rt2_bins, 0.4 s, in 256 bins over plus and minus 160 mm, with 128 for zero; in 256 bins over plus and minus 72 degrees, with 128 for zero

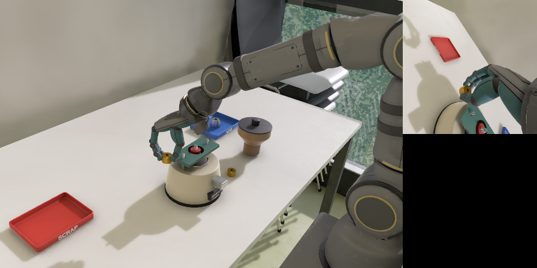R 470 93 890, -1 0 -100, 96 28 -1, 15, tips 13 25 104, 21 52 105, 5 54 105. Base. Camera 27 594 1334, 50 -71 -50, -79 -61 6

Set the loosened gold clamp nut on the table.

0 136 132 77 128 128 90 253 128 128 128 128 128 128 128 128 128 128 128 128
